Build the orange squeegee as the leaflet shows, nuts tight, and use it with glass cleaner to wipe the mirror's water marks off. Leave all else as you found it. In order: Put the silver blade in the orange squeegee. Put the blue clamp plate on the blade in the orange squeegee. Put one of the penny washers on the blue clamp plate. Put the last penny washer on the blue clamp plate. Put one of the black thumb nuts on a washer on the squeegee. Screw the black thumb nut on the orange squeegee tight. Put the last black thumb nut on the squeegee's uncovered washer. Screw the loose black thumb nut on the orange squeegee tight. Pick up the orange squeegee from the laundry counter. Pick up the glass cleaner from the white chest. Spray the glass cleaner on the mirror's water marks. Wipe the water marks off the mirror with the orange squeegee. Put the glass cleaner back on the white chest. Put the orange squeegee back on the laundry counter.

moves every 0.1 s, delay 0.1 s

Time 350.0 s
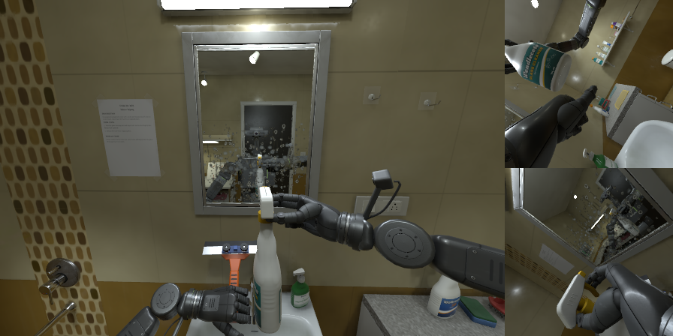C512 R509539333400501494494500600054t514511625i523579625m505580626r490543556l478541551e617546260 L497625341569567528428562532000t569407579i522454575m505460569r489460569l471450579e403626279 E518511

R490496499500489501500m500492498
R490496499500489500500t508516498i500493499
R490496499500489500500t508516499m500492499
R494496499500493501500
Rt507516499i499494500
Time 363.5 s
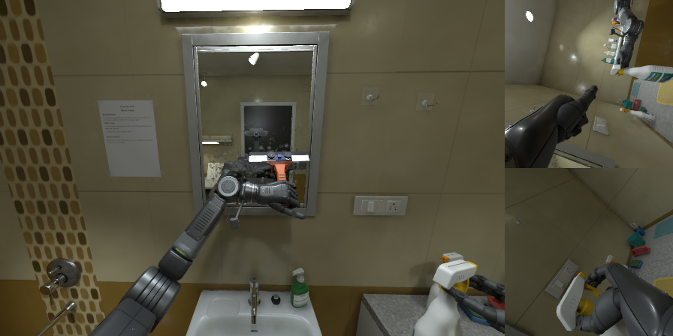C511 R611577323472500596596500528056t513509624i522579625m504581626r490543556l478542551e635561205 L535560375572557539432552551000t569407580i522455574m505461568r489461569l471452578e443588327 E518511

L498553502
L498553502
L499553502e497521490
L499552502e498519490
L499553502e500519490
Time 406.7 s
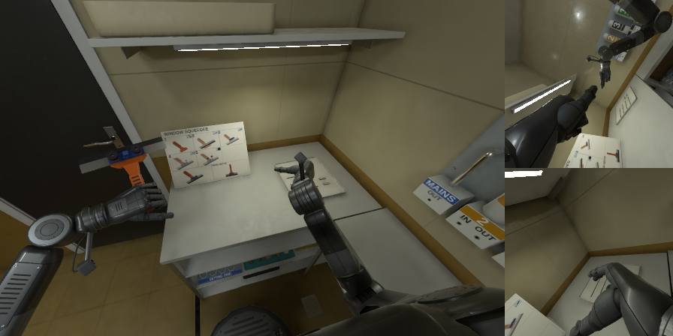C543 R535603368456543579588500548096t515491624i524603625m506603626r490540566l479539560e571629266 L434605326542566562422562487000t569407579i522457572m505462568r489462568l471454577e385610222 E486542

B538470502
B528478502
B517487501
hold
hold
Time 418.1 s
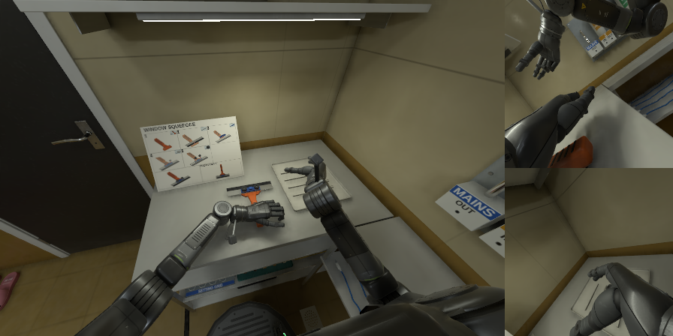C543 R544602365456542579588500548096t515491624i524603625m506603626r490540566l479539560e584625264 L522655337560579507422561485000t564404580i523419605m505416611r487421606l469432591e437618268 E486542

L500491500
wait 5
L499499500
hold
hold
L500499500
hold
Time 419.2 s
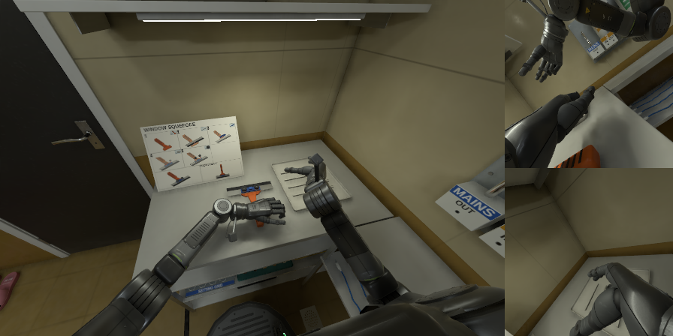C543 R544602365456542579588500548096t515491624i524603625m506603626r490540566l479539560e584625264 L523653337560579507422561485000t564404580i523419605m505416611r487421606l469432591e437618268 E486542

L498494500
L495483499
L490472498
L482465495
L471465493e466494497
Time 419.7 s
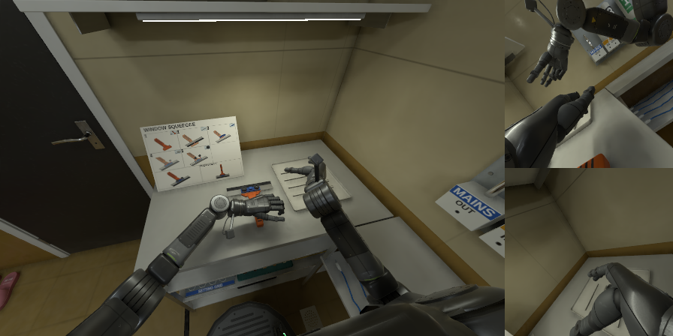C543 R544602365456542579588500548096t515491624i524603625m506603626r490540566l479539560e584625264 L520645337560579507422561485000t564404580i523419605m505416611r487421606l469432591e433617268 E486542

L461472492e462495493
L454481491e463496489
L452486491
L455487491
L464490492
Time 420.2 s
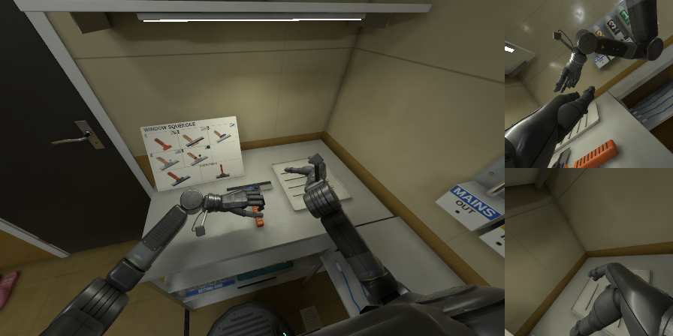C543 R544602365456542579588500548096t515491624i524603625m506603626r490540566l479539560e585625264 L497633333560579507422561486000t564404580i523419605m505416611r487421606l469432591e412615262 E486542

L474493494
L487497497
hold
hold
hold
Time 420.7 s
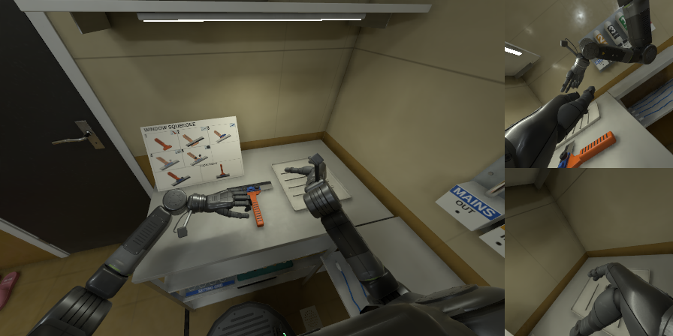C543 R544602365456542579588500548096t515491624i524603625m506603626r490540566l479539560e585625264 L490631331561579507422561485000t564404580i523419605m505416611r487421606l469432591e408614259 E486542

hold
hold
hold
hold
hold
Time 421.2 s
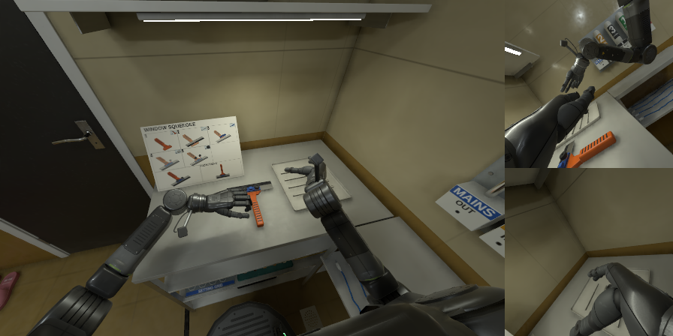C543 R544602365456542579588500548096t515491624i524603625m506603626r490540566l479539560e585625264 L490631331561579507422561485000t564404580i523419605m505416611r487421606l469432591e408614259 E486542

hold
hold
hold
hold
hold
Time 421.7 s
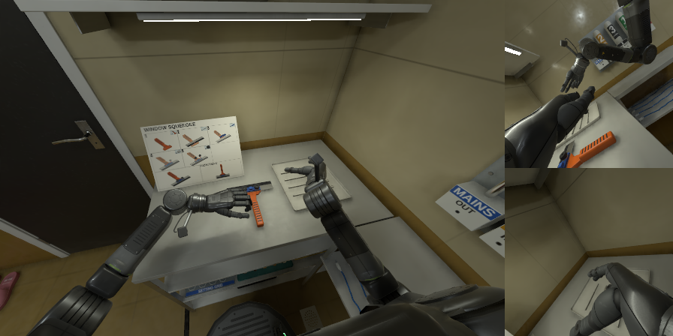C543 R544602365456542579588500548096t515491624i524603625m506603626r490540566l479539560e585625264 L490631331561579507422561486000t564404580i523419605m505416611r487421606l469432591e408614259 E486542

done
